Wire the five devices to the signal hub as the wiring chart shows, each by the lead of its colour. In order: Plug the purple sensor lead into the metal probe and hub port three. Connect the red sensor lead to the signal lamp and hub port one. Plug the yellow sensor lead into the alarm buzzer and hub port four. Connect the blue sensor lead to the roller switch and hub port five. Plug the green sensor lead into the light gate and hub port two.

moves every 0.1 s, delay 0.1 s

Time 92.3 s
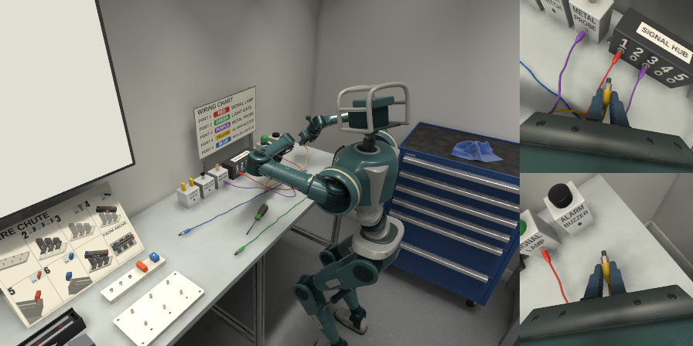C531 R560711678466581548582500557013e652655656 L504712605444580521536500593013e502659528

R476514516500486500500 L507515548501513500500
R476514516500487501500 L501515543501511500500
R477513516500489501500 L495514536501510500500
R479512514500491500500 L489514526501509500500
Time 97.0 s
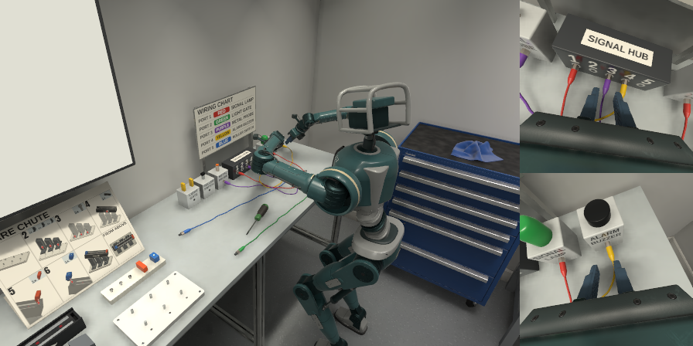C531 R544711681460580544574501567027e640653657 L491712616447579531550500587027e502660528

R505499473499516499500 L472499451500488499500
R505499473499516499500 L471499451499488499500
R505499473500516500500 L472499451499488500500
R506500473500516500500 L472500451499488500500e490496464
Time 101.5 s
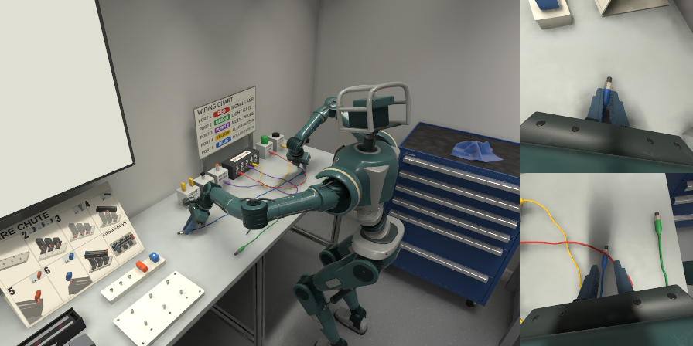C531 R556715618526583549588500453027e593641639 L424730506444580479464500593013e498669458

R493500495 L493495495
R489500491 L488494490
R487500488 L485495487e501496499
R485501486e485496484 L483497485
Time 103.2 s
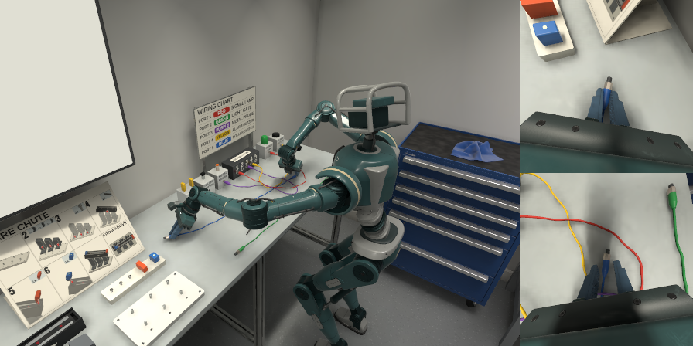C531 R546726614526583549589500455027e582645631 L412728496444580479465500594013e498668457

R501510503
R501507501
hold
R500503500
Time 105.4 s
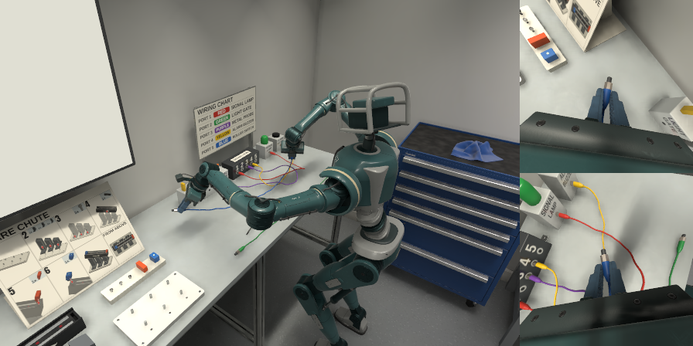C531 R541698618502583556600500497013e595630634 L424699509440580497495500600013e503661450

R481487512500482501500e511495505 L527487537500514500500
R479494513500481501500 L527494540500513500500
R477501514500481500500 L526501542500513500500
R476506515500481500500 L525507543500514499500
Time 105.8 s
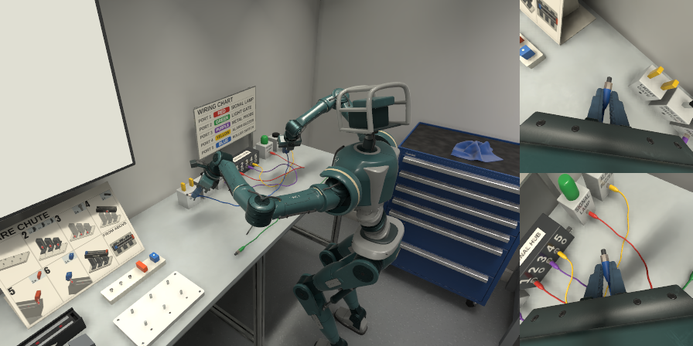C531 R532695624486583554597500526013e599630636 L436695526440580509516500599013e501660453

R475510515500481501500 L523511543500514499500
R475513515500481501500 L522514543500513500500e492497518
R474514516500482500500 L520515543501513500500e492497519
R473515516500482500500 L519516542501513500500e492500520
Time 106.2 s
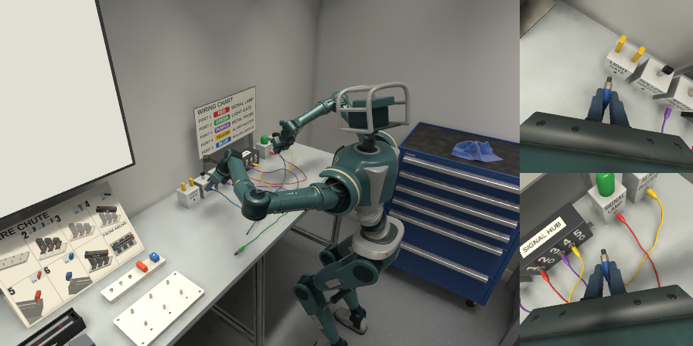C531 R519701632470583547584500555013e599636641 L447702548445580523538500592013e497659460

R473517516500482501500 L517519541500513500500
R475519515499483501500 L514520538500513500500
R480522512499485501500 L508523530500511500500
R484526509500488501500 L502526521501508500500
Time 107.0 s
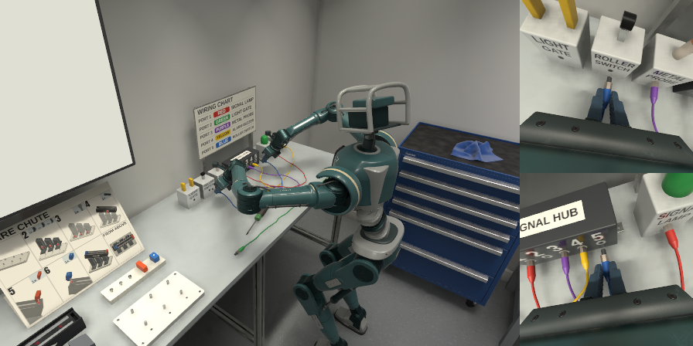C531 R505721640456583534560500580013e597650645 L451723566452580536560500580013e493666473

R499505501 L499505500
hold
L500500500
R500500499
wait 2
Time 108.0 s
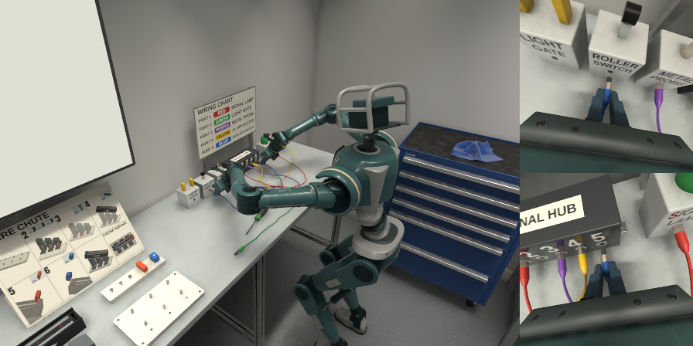C531 R502722641454583533559500581013e595652645 L449724568452579537561500579013e492667474

R492499506 L492500506
R492500506 L492500505
R491501506 L491500507
R488501508 L489500509
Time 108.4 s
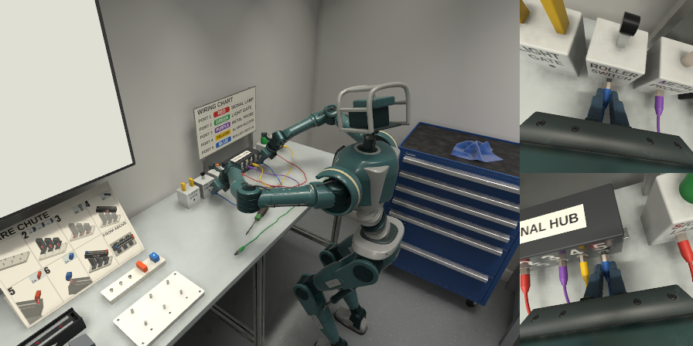C531 R500722643455583533560500580013e594653644 L446724569452580536560500580013e492667477

R488501508 L489500509
R489501507 L490500508
R492501505 L494500506
R495501503 L496500504e500497500
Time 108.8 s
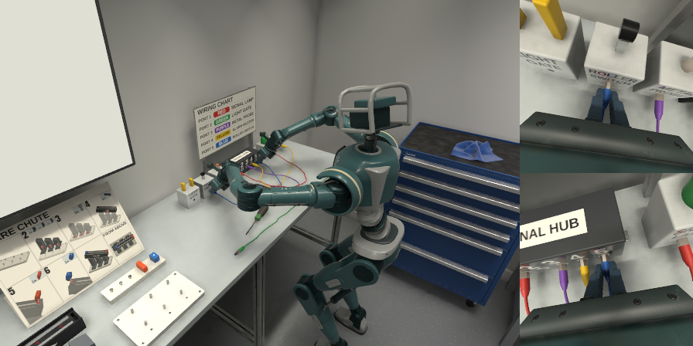C531 R499722644456583533560500580013e593654643 L445724570452581536560500580013e492667479

R498501500 L499500501
R501501498 L502500499
R501500498 L502500499
R501500498
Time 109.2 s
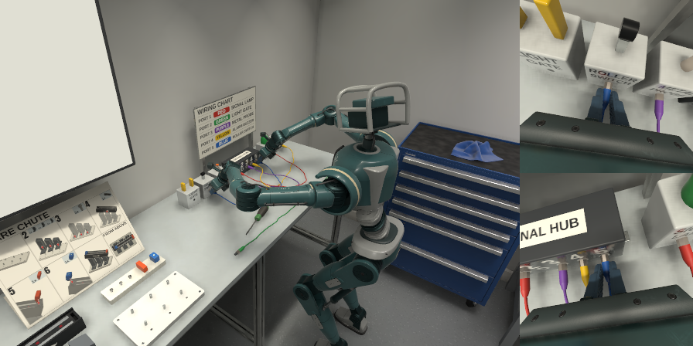C531 R499722644454582533559500580013e594654644 L445724570451579537561500580013e492666478

R501500498500500500500
hold
hold
R501500498500500500514 L502500499500500500514
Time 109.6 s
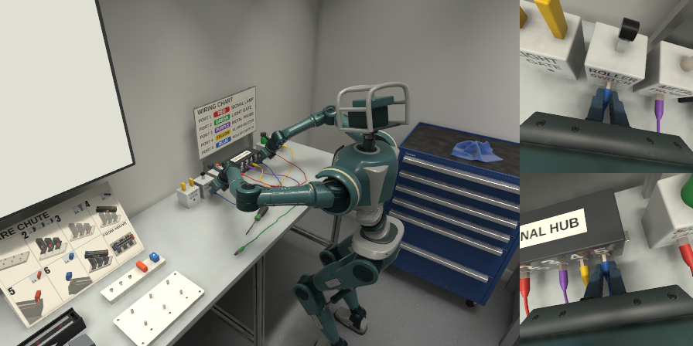C531 R499722644454582534560500580013e594654644 L445724570451579537561500580013e492666478

hold
L501499499
hold
R501499500 L500499500
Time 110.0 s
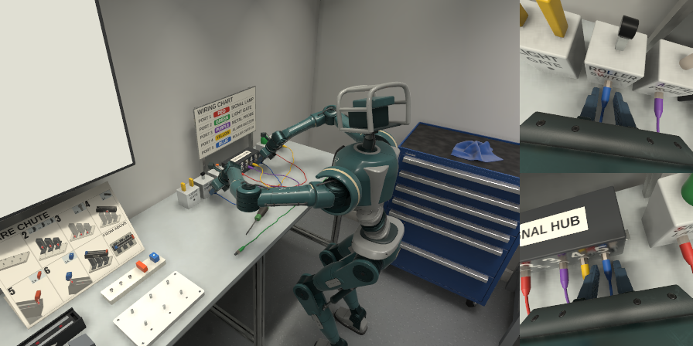C531 R500722643454582534560500580027e594653644 L446724570451579537561500580027e492666477

R504494498 L503494497
R507487496 L507487494
R515480494500502500500 L513479490500498499500
R524475494500505500500e517480504 L518476487500495499500
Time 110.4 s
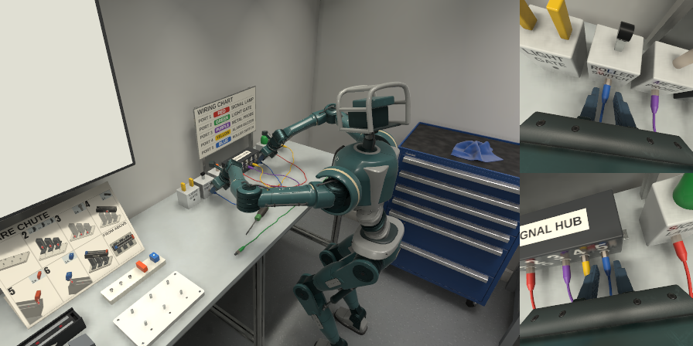C531 R503717642454582534561500580027e597650645 L449718567451579536560500580027e493664474

R533480499499509499500e521480505 L520480485500491499500
R540488505499513499500 L521488484500488499500
R544494509499516499500 L521493483499485499500
R546496511500517499500 L521495483499484499500
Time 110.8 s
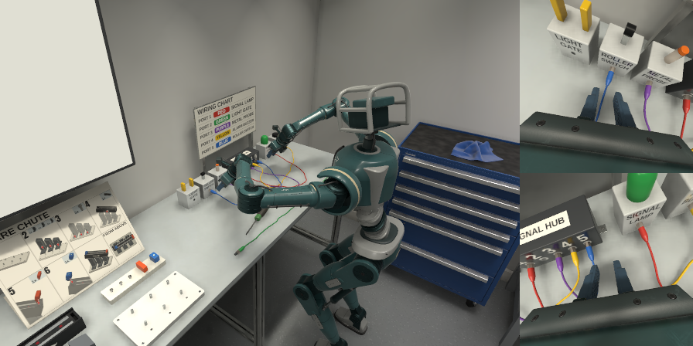C531 R520710643461583541574501567027e608643648 L458712560446580527545499590027e494661470

R546497511500518499500 L521497483500483498500e501493500
R546499510499518499500 L521498483500483498500
R546500510499518499500 L521498483499484498500
R547500511499518499500e527496505 L522499483499484498500
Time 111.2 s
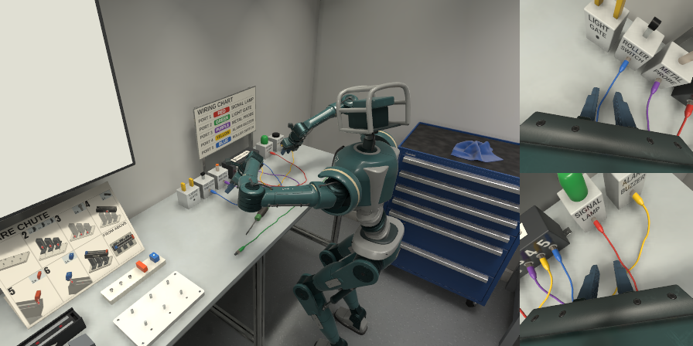C531 R540709647474583549589501546027e619642652 L468710552443581513521498598027e494659469

R547500511499518499500 L522500483499483498500
R547500510499518499500 L522500484499484499500
R547502509500518499500 L522501484500484499500
R547502509500518499500 L523501483500483498500
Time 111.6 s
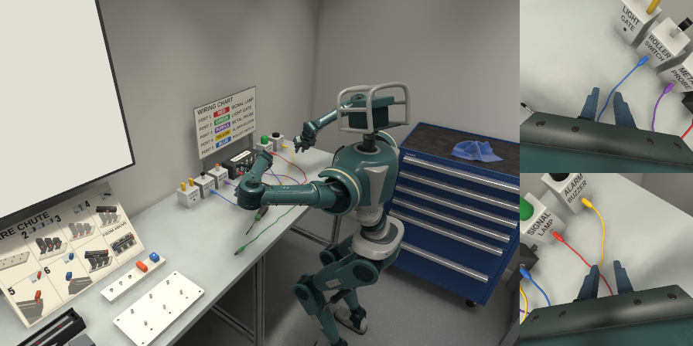C531 R561709652488584553598502520027e633642654 L478710545443582499495498600027e494659471

R546502509499518499500 L523502483499483498500
R547503510499518499500e533508501 L523503483499484498500e499497507
R547505509499517499500e533509500 L523503484499484498500e501492505
R546504508499517499500 L522503484500484498500e501489507
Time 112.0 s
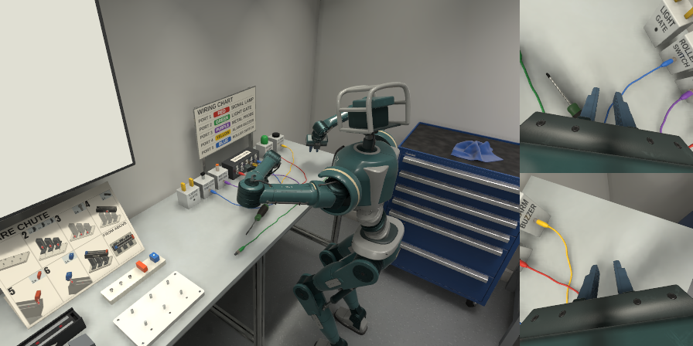C531 R581710656502585553600501494027e648646655 L488711537447584485470499595027e494657474

R545504508500517499500 L522504484500484499500e501489506
R541505507500516499500e532525498 L521504485499485499500e501489506
R531504506499512499500e525523498 L516503489499489498500e502489505
R520503504500508499500 L510502493500493499500e501493502
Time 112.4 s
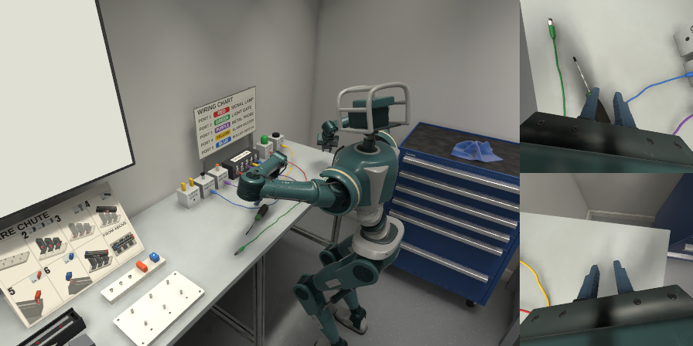C531 R600712659515585550595500470027e662656654 L497713531454585473450500586027e494652476

R509501501 L504501497
L501500499500499499500
R500500501
hold
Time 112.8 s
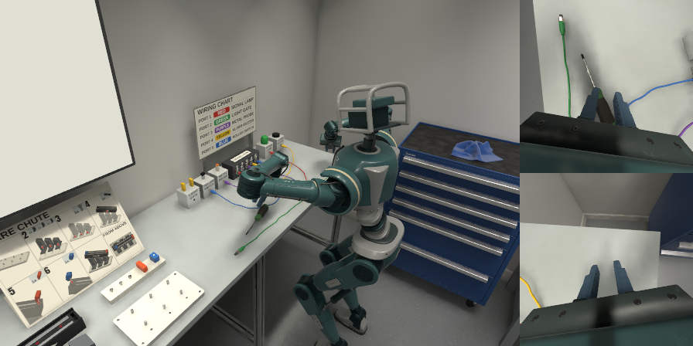C531 R601712659517585550595500469027e664657653 L498713530455585473448500585027e494652476

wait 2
B499502500
B497506500
B494511500
B491517500
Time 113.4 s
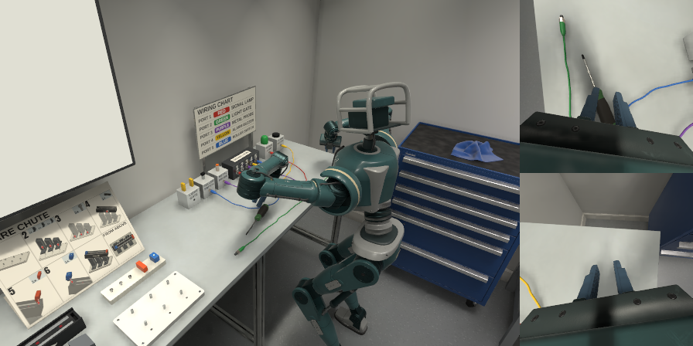C531 R601713658517585550595500469027e663657651 L497713528455585472448500585027e494652474

B489523500
B486527500
B484530500
B483533500
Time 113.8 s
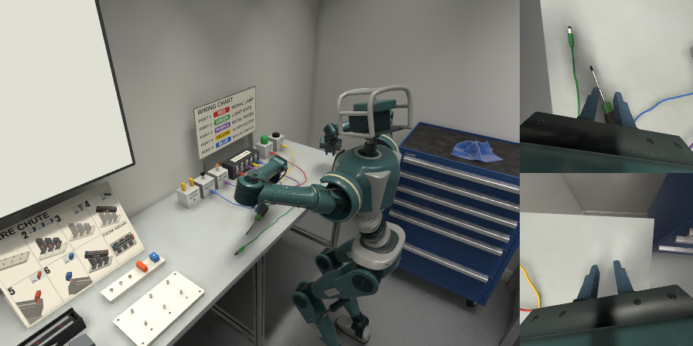C531 R599713646517585550595500469027e661657638 L495713517455585473448500585027e492652461

B483535500
B483535500
B483533501
B484531501
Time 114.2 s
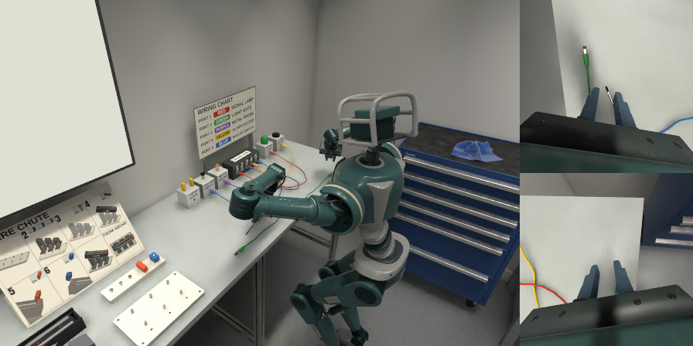C531 R595712627517585550595500469027e658657621 L492713497455585473448500585027e489652444

B485529500
B487525500
B490520500
B492515500
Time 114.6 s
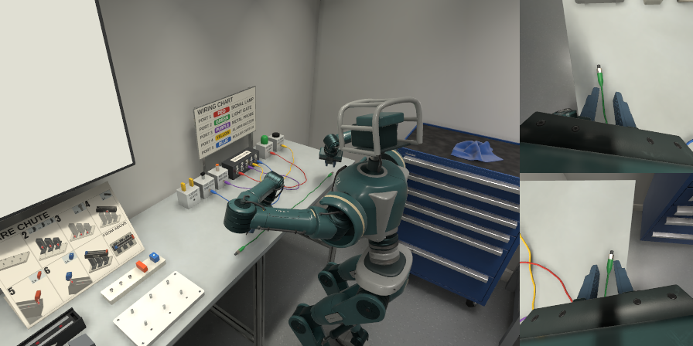C531 R593712614516585550595500469027e656657608 L490713485455585473448500585027e487652431

B495510500
hold
hold
hold
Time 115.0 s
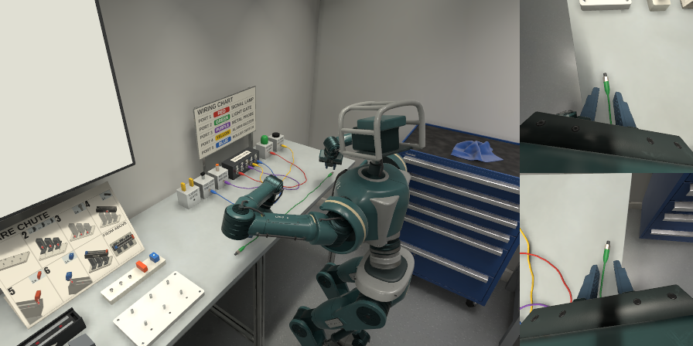C531 R593712611517585550595500469027e655657606 L489713482455585473448500585027e486652428

hold
hold
hold
hold
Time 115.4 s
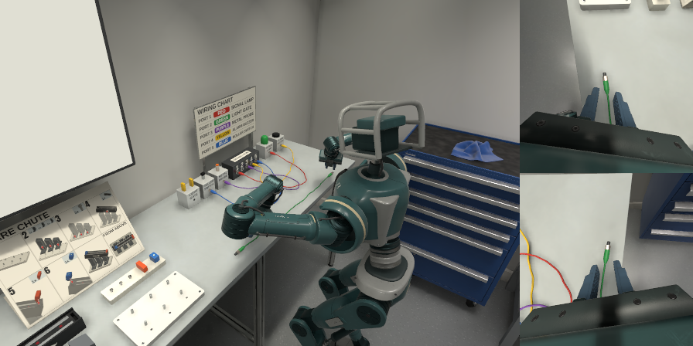C531 R593713612516585550595500469027e655657606 L489713482455585473448500585027e486652428

R502509505 L496510498e501499500
R503519510 L492520497e500499497
R504525515e507517500 L489527496500501500500e499506496
R505527517500501500500e508520499 L488530495e498511496
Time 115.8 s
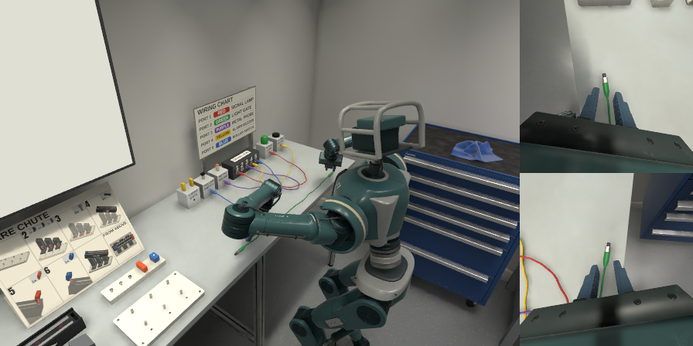C531 R594719616517585550595500469027e657661606 L486720481455585473448500586027e486652428

R506525515 L489527495e498513495
R504519511 L491520496e498515495
R502513506 L495514497e499512497
R500509503 L498509499
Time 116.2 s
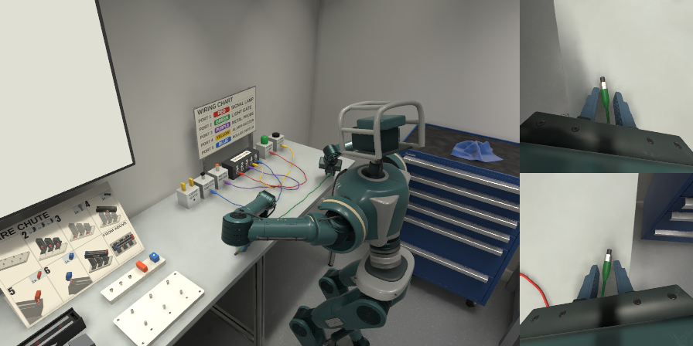C531 R596729621517585550595500468027e659665605 L482730479455585473449500586027e485658426

L499504500
R500502500 L500502500
hold
R500502500500500500473 L500502500500500500473
hold
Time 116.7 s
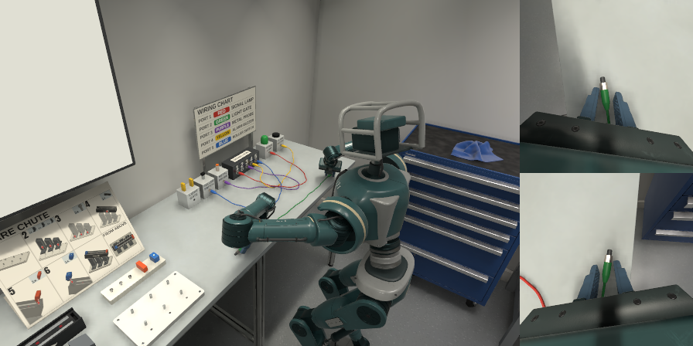C531 R596729621517585551595500468021e659665605 L482730479454585473449500586026e485659426

hold
hold
hold
hold
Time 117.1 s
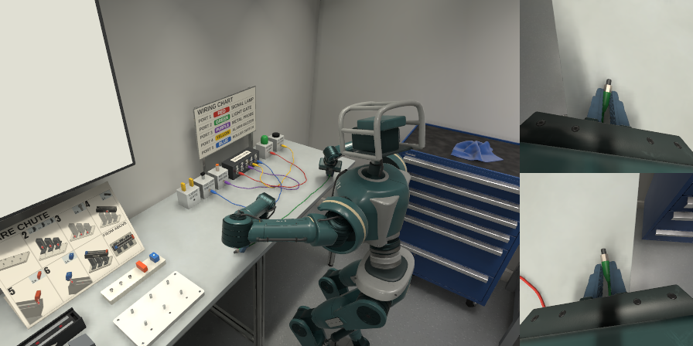C531 R596729621517585551595500468013e658665605 L483731479454585473449500586013e485659426

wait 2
R499496500 L499495501
R498489500499499500500 L499487501500501500500
R495476501500496500500 L498473503500504500500
R491464500500494500500 L496461506500506500500
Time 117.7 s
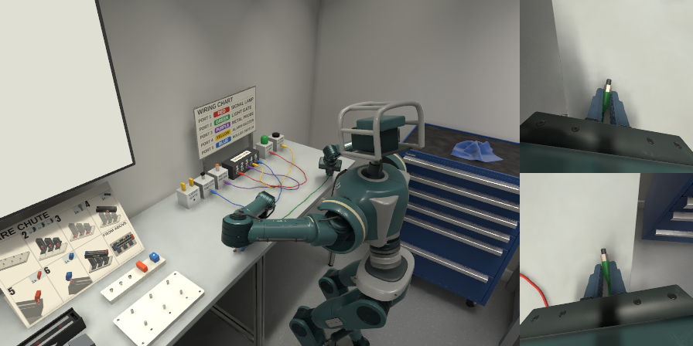C531 R595726621516585550595500469013e659665605 L482726479454585474450500587013e486656424

R486457500500491500500 L494455508500509500500
R482453500500488500500 L492452510500511500500e507479492
R480451500500487500500 L491451512500512500500e507479494
R478452500501488500500 L491452513500512500500e507481496
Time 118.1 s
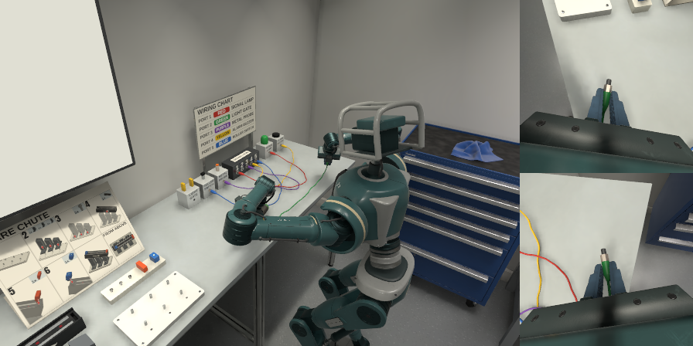C531 R587703621507585552599500487013e658659605 L479703484450585482465500594013e489648421

R473455499501488500500 L489455515500512500500
R468459498500487500500 L487459519500512500500
R462465498500487500500 L484465523500512500500
R457472498500487500500 L482471526501512500500
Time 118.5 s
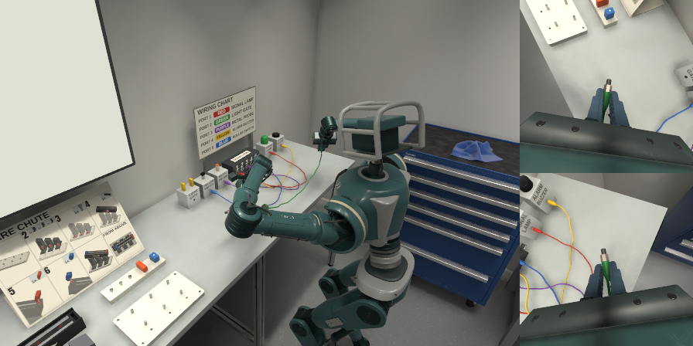C531 R576687620498585553600500504013e648650606 L474687491448585490481500598013e491642423

R452479498500487500500 L480478529501512500500
R450485497500487500500 L479485531501512501500
R448492497500487501500e463484498 L478492532500512501500e498495518
R447499497501487501500 L478499532500512501500
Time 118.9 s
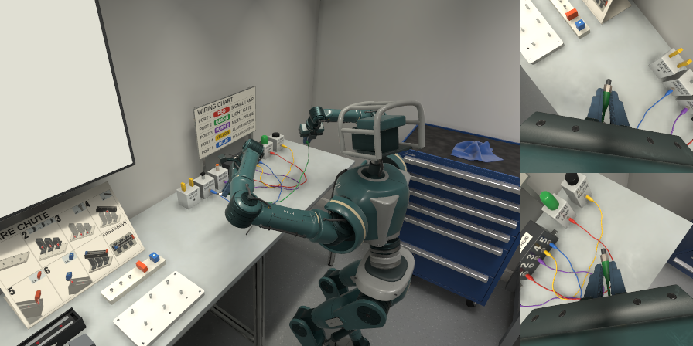C531 R551678618487585551597500526013e631642606 L463678506447585500501500600013e490639430

R448506497501487501500 L478507531501512501500
R449513497500488501500 L478514531501512500500
R450518496500487501500 L478520531501512500500
R452523497500487501500 L480525530501512500500
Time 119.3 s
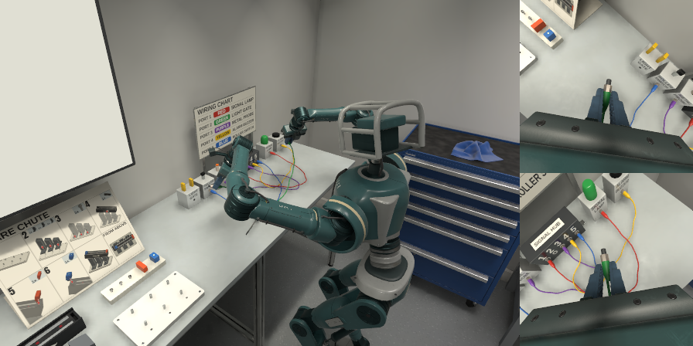C531 R528682616477585547590500544013e615642605 L454683520449585510519500598013e488642439

R453526497500487501500 L481529529501512501500
R454528497500487501500 L481531528500512501500
R454529497500487501500e467512492 L481532528500512500500
R455530497501487500500 L481533528501511500500
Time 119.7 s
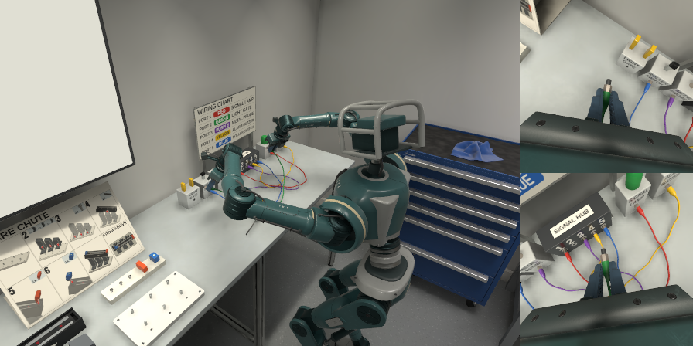C531 R507694615468585541579500561013e600647602 L445696533451585519537500593013e486649447

R457530497501488500500 L482533526501511501500e498517519
R461530498500489501500 L484533524501511501500e499516518
R470531500500490501500 L487533519501510500500
R480531502500491501500 L489533513500508500500
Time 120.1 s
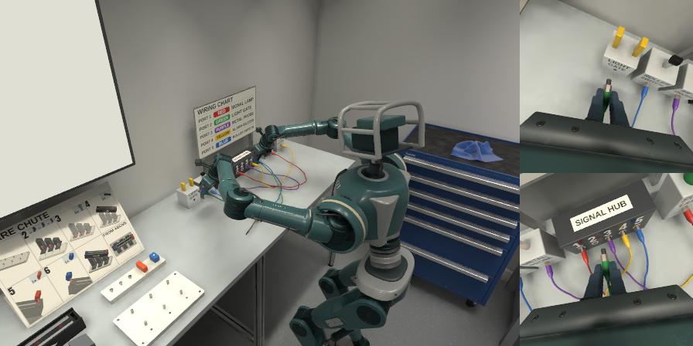C531 R492706614462585536569500573013e587655597 L439708542454585527551500586013e485657455

R488530504500493501500 L492532509500506500500
R493529504500494501500 L494529507501505500500
R496522503500496500500 L496521504501504500500
R497513502500498500500 L497514501
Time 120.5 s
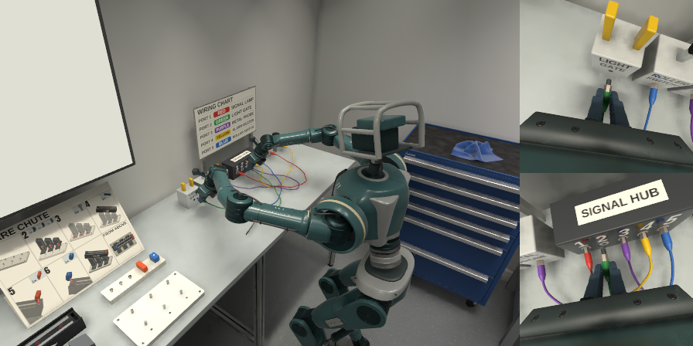C531 R487719615458585532561500579013e584663597 L435722546457585531558499581013e485664458

R499506501 L499507500500501500500
R500502501501499500500
hold
R501500500500500500500
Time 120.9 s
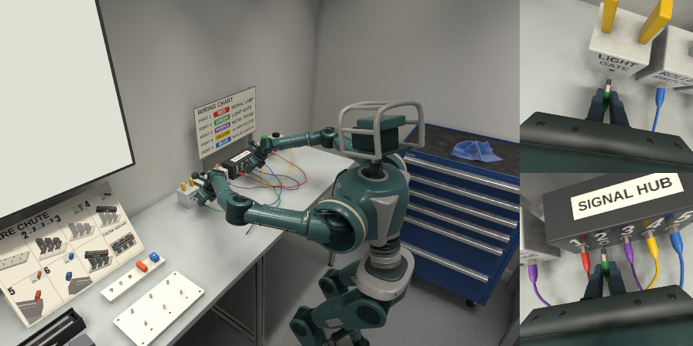C531 R486721615457585532559500581013e584664597 L435724546458585532560499580013e485665459

hold
R500500500 L500500501
R499501501 L497499503500500501500
R498502503 L495499504501501501500
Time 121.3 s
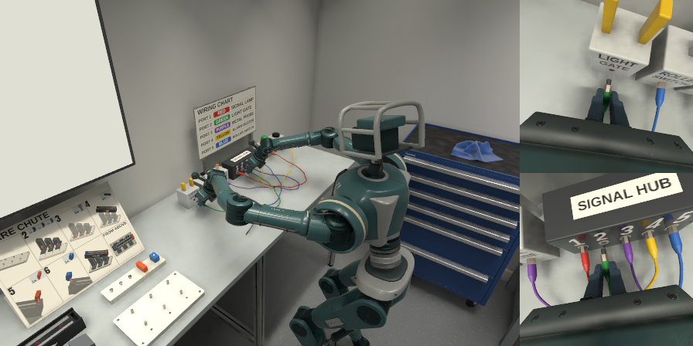C531 R486721616457585532559500580013e584664597 L434724547457585532560500580013e485665459

R496502505 L493500506501501501500
R494502506 L492500506
R494501506 L492500506
R493500506500500501500 L492500506
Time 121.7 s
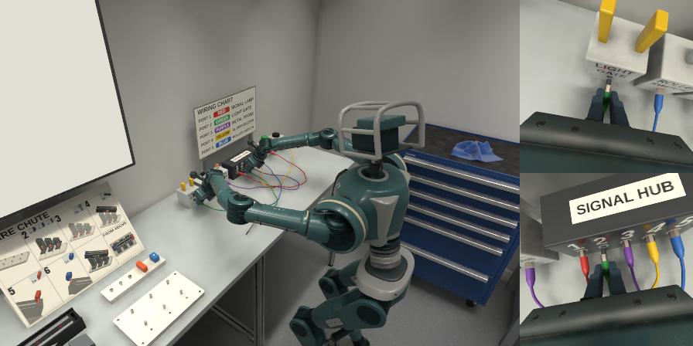C531 R484722618457585531559500580013e582665595 L432724549457584533560499580013e486667463

R491500506 L491500507
R489500508 L489501509
R489500508501500501500 L489501508
R489501507 L491501507
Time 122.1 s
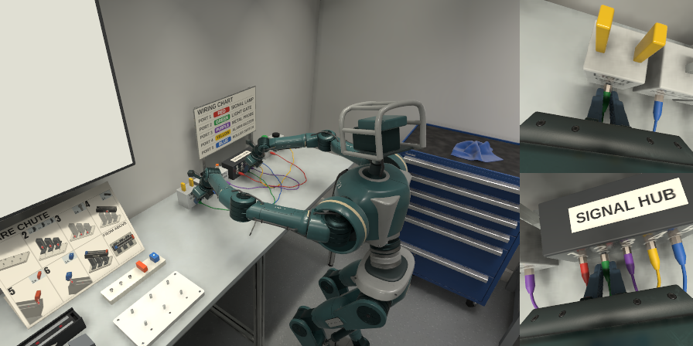C531 R482722620458586531560500580013e578667592 L429724551458585532560500580013e487668467

R493500505 L493501506
R495500503 L496501504
R498500501 L499501501
R501500498 L502501499
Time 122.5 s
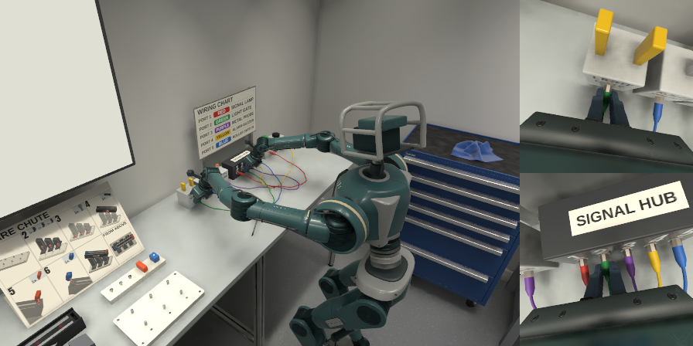C531 R482722620458585531560500580013e579666593 L429724551457585532560500580013e487668466

R502500498
L502500499
hold
hold
R502500498500500500514 L502500499500500500514
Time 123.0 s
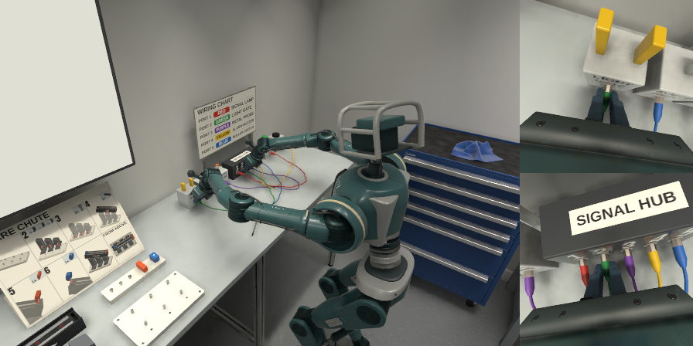C531 R482722620457584532560500580013e580666594 L429724551456584533560500580013e486667465

hold
L502500499
hold
R501497500 L501497499
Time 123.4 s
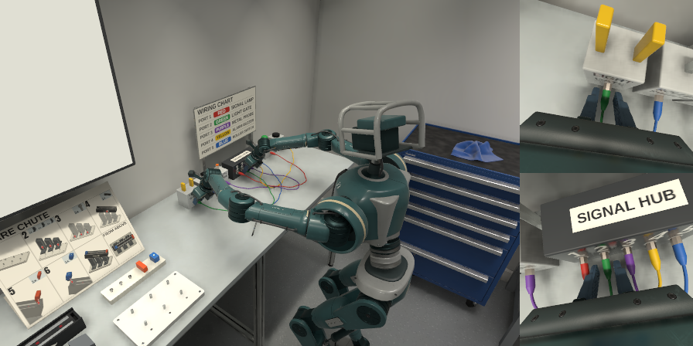C531 R482722619457584532560500580027e581666595 L430724550456584533560500580027e486667464

R504491497 L504491497
R510482494500500500540 L509482493500500500540
R516474493500500501540 L514473490501500501540
R523469496501500502539 L517468487501500502537
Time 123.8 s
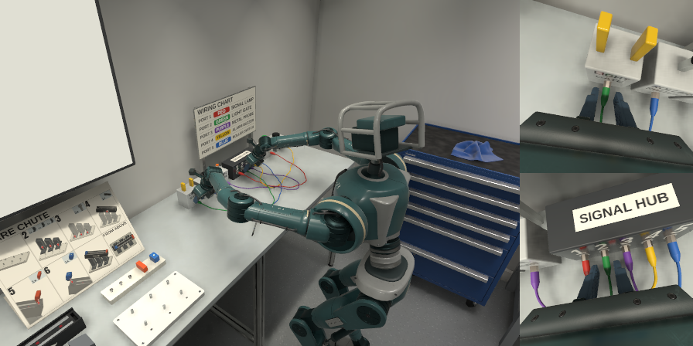C531 R485716617456584532560500580035e586661598 L433718548456584533560500580037e485663459

R528468500503500503500 L518468486502500503500
R531469504504500504500 L518469486503500504500e499481473
R533470507504500505500 L518470486504500505500e500482474
R534471509503500505500 L518471487504500505500e501486476
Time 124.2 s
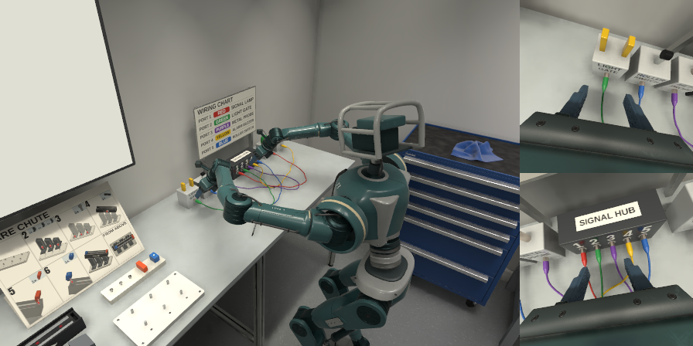C531 R500700618451579537560500580070e602653605 L442702541451578538560500580070e484654447

R532472509503500505500 L517472488503499505500e502488480
R526477506503500504500 L513477490503499504500e502491485
R518484504503500503500 L509484493502500502500e502493488
R510491503 L505492495501500501500
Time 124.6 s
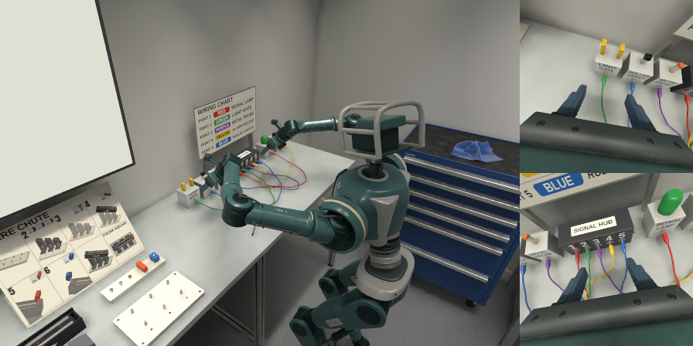C531 R512690621445573541560500580070e616651608 L448692537446573541560499580070e485650439

hold
hold
L500500501
hold
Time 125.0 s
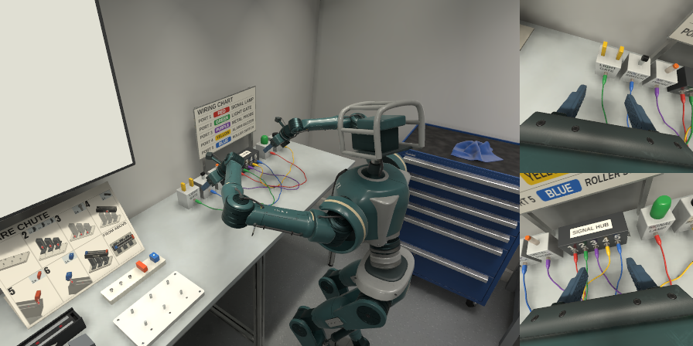C531 R513689622445573541560500580070e617651608 L448691537445573541560499580070e485650438

hold
R512500491e511498501 L512500491
R525500481e523497502 L525500481
R536499474e531499502 L535499473
